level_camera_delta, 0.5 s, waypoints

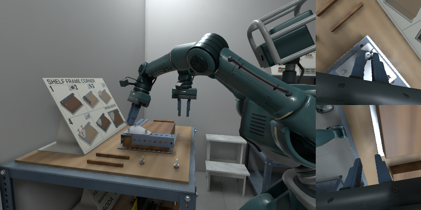R 124 165 849, 0 100 0, -98 0 19, 27. L -104 172 702, -31 94 -16, -45 0 90, 14. Base. Camera 1133, 0 15 99, 100 -2 0

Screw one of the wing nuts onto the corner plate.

R500500500 L497510499500499499494 B499500500
